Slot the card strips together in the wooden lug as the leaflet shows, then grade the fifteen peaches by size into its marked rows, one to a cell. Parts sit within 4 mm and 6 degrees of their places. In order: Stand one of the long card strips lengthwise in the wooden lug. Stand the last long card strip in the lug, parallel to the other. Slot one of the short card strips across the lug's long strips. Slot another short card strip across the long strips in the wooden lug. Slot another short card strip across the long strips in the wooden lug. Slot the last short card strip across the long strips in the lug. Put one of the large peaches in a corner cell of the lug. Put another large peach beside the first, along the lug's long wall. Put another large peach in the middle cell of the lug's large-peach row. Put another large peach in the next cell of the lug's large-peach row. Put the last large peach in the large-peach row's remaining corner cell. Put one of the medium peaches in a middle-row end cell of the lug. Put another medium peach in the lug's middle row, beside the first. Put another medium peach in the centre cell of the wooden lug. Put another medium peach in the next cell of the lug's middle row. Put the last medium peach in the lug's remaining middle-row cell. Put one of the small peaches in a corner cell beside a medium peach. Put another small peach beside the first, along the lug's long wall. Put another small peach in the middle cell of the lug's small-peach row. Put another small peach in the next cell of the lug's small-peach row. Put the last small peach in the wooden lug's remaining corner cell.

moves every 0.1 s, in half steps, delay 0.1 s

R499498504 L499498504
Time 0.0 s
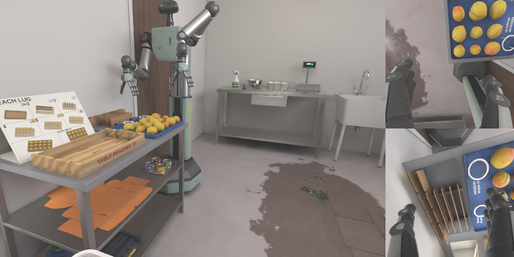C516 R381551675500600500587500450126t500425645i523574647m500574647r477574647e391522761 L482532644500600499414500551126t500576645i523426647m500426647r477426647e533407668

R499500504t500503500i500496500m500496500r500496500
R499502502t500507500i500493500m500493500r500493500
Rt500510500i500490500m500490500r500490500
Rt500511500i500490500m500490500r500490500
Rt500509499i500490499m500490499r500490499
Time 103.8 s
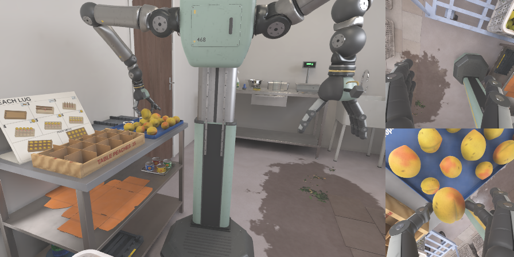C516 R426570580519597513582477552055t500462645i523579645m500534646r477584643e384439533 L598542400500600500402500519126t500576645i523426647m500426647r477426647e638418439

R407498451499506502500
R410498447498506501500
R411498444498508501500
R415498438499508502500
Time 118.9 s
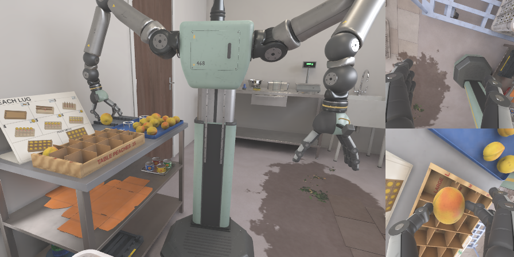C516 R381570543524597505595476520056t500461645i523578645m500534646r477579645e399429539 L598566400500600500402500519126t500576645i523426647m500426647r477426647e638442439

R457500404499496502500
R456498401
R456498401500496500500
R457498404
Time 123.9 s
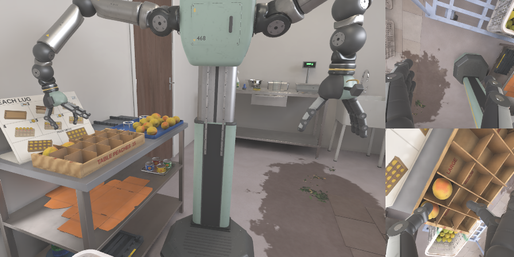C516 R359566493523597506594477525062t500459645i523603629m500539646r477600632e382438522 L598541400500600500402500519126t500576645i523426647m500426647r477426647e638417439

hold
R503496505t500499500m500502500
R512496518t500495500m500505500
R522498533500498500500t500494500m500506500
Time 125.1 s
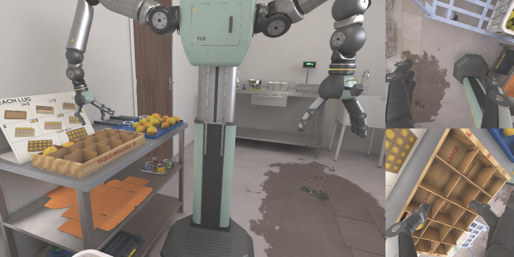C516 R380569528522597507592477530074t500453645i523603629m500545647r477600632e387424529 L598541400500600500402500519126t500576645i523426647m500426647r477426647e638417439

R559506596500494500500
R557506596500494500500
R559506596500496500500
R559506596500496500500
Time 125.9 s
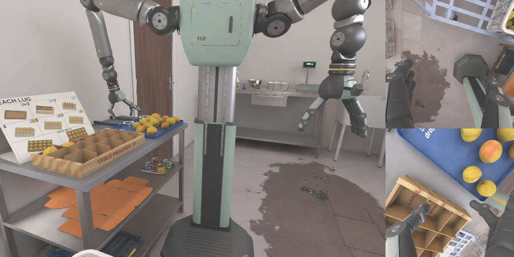C516 R404572567522597509590477536074t500453645i523603629m500545647r477600632e385431532 L598541400500600500402500519126t500576645i523426647m500426647r477426647e638417439

R556508595500496500500
R557508596500496500500
R559506596500496500500
R559506596500496500500
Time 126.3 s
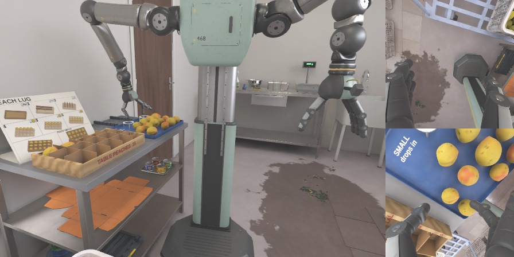C516 R418574590522597510588476540074t500453645i523603629m500545647r477600632e383450538 L598541400500600500402500519126t500576645i523426647m500426647r477426647e638417439

R558508594500494500500
R558508594502494501500
R554508587502496501500e527576553
R545512572500496500500e529556553
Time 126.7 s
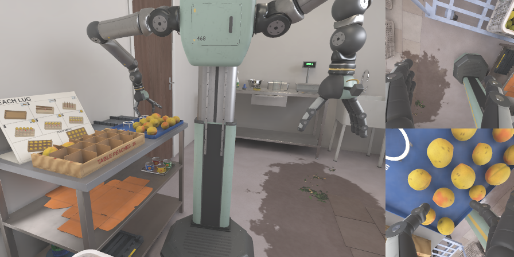C516 R431576611522597511587476543074t500453645i523603629m500545647r477600632e387469547 L598541400500600500402500519126t500576645i523426647m500426647r477426647e638417439

R532520552e526542542
R514530524
R504522509
hold
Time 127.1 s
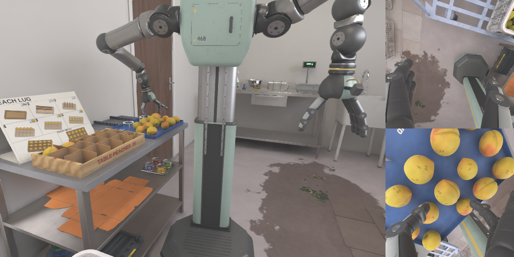C516 R436581620521597511586476545074t500453645i523603629m500545647r477600632e391476554 L598541400500600499402500519126t500576645i523426647m500426647r477426647e638417439

hold
hold
R502512501
R503526503
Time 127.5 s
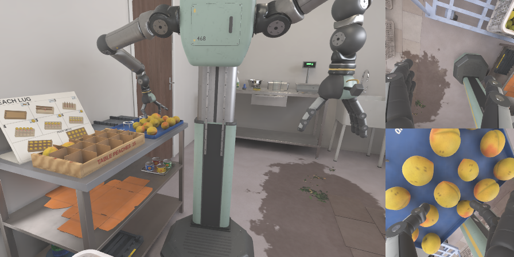C516 R436582620521597511586476544074t500453645i523603629m500545647r477600632e392477554 L598541400500600500402500519126t500576645i523426647m500426647r477426647e638417439

R505540503
R505548503t500502500m500498500r500503497
R505542503t500506500m500495500
R507530504t500509500m500491500
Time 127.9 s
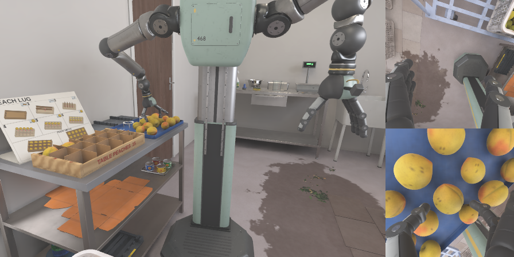C516 R437591620522597511586476544073t500454645i523603629m500544647r477600632e394482556 L598541400500600500402500519126t500576645i523426647m500426647r477426647e638417439

R505516503t500511500m500489500r500503497
Rt500501500m500499500
Rt500503500i500499501m500494500r500502498
R499502502t500508499i500496503m500486498r500499500
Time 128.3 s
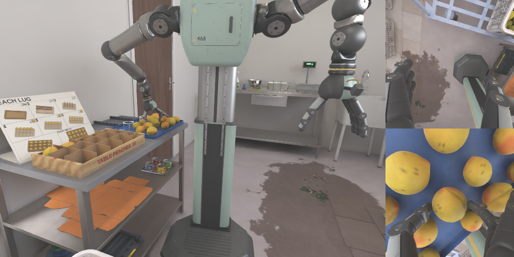C516 R438594620521597511586476544063t500459645i523602629m500539647r477599633e395483556 L598541400500600500402500519126t500576645i523426647m500426647r477426647e638417439

Rt500512498i500493506m500480496r500496503
Rt500512498r500495504
Rt500515498i500494505m500479496r500496503
R500498500i500494505r500498502
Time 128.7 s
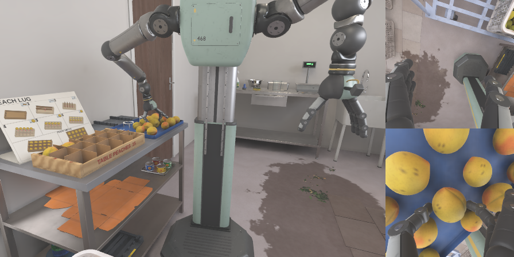C516 R438594620521597511586476544058t500461645i523596635m500537646r477592638e395484556 L598541400500600500402500519126t500576645i523426647m500426647r477426647e638417439

R500482500i500494505r500498501
R500462500
R498436499i500497502r500498501
R494418490r500496503
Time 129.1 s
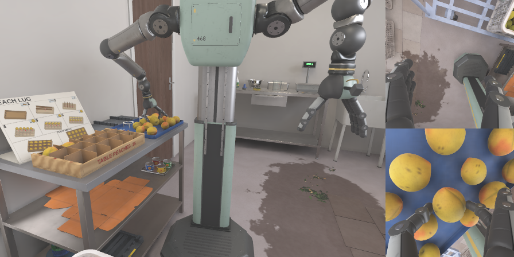C516 R437586620521597511586476544056t500461645i523589640m500536646r477589640e393479555 L598541400500600499402500519126t500576645i523426647m500426647r477426647e638417439

R480416474500502500500
R464428455
R447452434498504499500i500501499r500502499
R435476423499504498500
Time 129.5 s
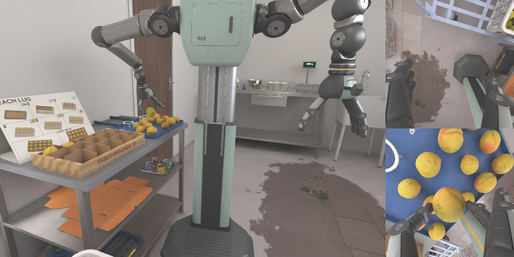C516 R429571611521597511587476543056t500462645i523587641m500535646r477586642e386463545 L598541400500600499402500519126t500576645i523426647m500426647r477426647e638417439

R431490418501504498500
R431496418501506498500
R431498416
R431498418500504500500
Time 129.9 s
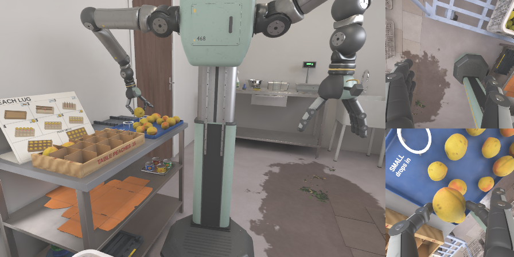C516 R413570592523597511588475540056t500462645i523584643m500535646r477588641e383446534 L598541400500600500402501519126t500576645i523426647m500426647r477426647e638417439

R433498418500506500500
R431498416501504498500
R433498416501504498500e509450482
R434498412
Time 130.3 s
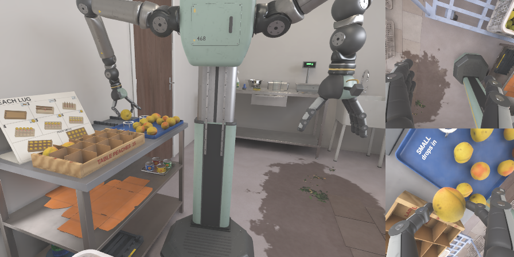C516 R398570573524597510589474537056t500462645i523584643m500535646r477588641e384433528 L598541400500600500402500519126t500576645i523426647m500426647r477426647e638417439

R440498412500504500500
R442498408500504500500
R444498407499504498500
R446498405501504498500
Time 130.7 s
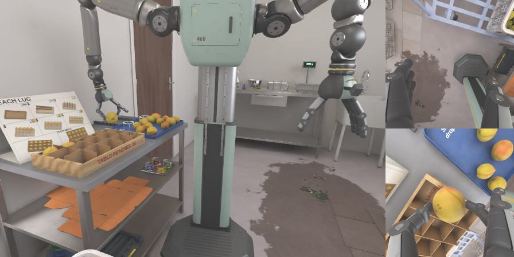C516 R384570552525596509590473534056t500462645i523584643m500535646r477588641e385427525 L598541400500600500402500519126t500576645i523426647m500426647r477426647e638417439

R448498406500504500500
R451498402
R456498401500502500500
R459498404500504500500
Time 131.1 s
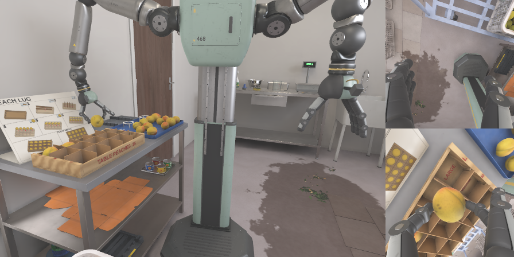C516 R373570531526596509591473532056t500462645i523584643m500535646r477588641e385427522 L598541400500600500402500519126t500576645i523426647m500426647r477426647e638417439

R462498409
R465500420500502500500
R479506447
R489510470
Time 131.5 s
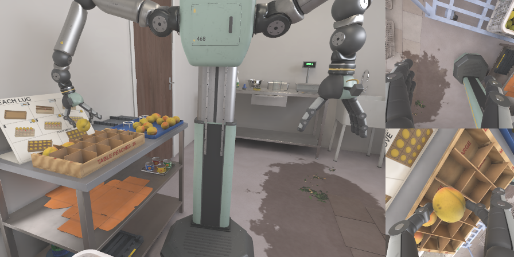C516 R365571513526596509591472530056t500462645i523584643m500535646r477588641e384432521 L598541400500600500402500519126t500576645i523426647m500426647r477426647e638417439

R496508491
R501500498
hold
hold
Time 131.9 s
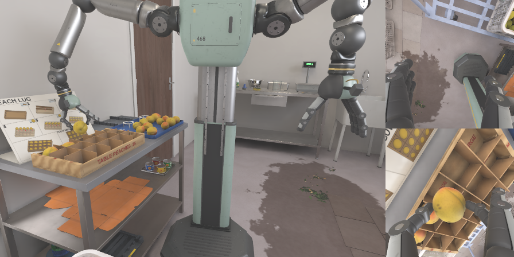C516 R365572512526596509591472530056t500462645i523584643m500535646r477588641e383434521 L598541400500600499402500519126t500576645i523426647m500426647r477426647e638417439

hold
hold
hold
R502496501
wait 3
R503510503
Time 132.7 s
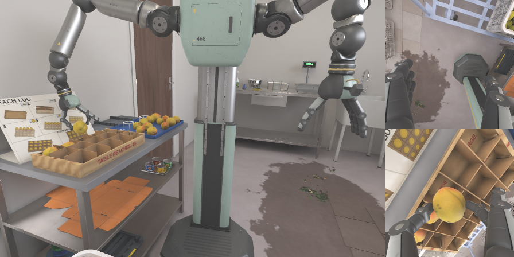C516 R365572512526596509591473530056t500462645i523584643m500535646r477588641e383434521 L598541400500600500402500519126t500576645i523426647m500426647r477426647e638417439

R503524503501502498500
R503542503
R504554501
R507554504
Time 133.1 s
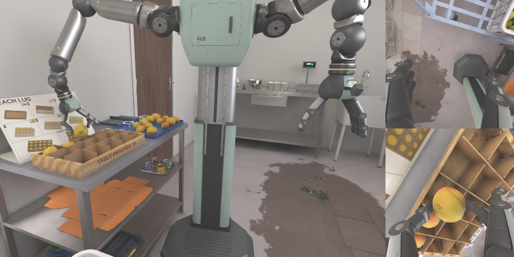C516 R365578512527596509591471529056t500462645i523584643m500535646r477588641e382440522 L598541400500600500402500519126t500576645i523426647m500426647r477426647e638417439

R511544505
R511532505
R510522503
R506510502
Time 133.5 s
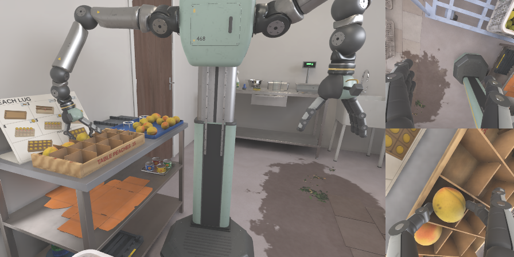C516 R367589512527596509591471529056t500462645i523584643m500535646r477588641e381453527 L598541400500600500402500519126t500576645i523426647m500426647r477426647e638417439

hold
hold
hold
Rt500507499i500503498m500491499r500501500
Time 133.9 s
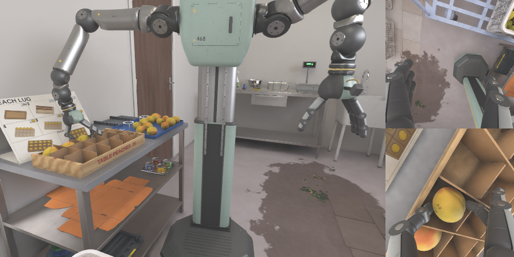C516 R367590512527596509591472529056t500462645i523584643m500535646r477588641e381453527 L598541400500600500402500519126t500576645i523426647m500426647r477426647e638417439

R503496503t500499500i500501500m500499500
Rm500501500
hold
Rt500499500i500503498m500502500
Ri500510494m500503500r500507495
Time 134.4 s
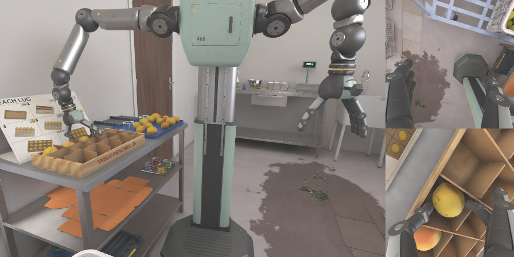C516 R367590512527596509591472529058t500460645i523584643m500536646r477588641e381453527 L598541400500600500402500519126t500576645i523426647m500426647r477426647e638417439

hold
Rr500506496
R500490500
R496474499
